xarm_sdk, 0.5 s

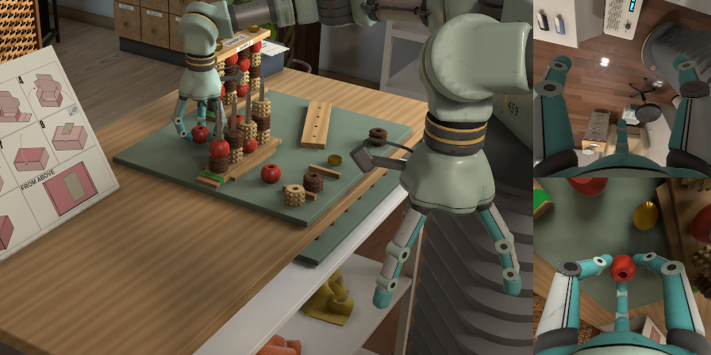R 529 -560 44, 1 0 -100, 20 98 0, 33, tips 0 -24 146, 21 13 146, -22 13 146. L 390 357 310, 0 0 -100, 0 -100 0, 142, tips 0 82 147, 71 -41 147, -71 -41 147. Base. Camera 731 1064 826, -19 -86 -48, -98 19 3
right.set_servo_cartesian([528.9, -559.8, 43.5, 179.9, 0.3, 168.3])
right.set_gripper_position(199)
right.move_thumb(0.0, -23.8, 145.8)
right.move_index(21.4, 12.7, 145.9)
right.move_middle(-21.8, 12.6, 145.8)
left.set_servo_cartesian([390.3, 357.1, 309.6, -180.0, 0.1, 0.0])
left.set_gripper_position(850)
left.move_thumb(0.0, 82.0, 146.6)
left.move_index(71.1, -41.0, 146.5)
left.move_middle(-71.1, -41.0, 146.5)
base.move(0.0, 0.0, 0.0)

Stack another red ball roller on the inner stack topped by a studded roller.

right.set_servo_cartesian([499.9, -537.1, 160.1, 179.8, 0.2, 170.1])
right.set_gripper_position(108)
right.move_thumb(0.0, -11.4, 140.9)
right.move_index(6.0, 2.7, 138.3)
right.move_middle(-5.7, 3.7, 138.8)
left.set_servo_cartesian([389.8, 357.3, 309.7, -180.0, 0.1, 0.0])
base.move(0.2, -0.1, 0.0)
